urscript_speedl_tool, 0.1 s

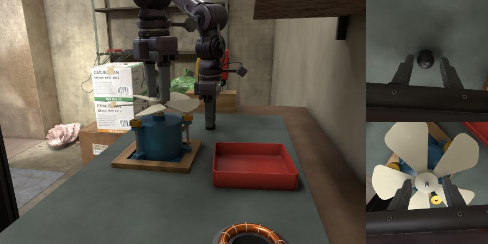R -58 123 637, 1 100 0, 54 0 -84, 50. L 74 243 822, 0 100 0, -25 0 -97, 44. Base. Camera 1131, -1 29 96, 100 3 0

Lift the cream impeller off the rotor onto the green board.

speedl(in_tool([-0.002, -0.001, 0.010, 0.00, -0.02, 0.00]), a=5) # right
rq_move(231) # right
speedl(in_tool([-0.025, -0.010, -0.122, -0.01, -0.01, 0.64]), a=5) # left
rq_move(169) # left
set_base([0.000, 0.000, 0.00])
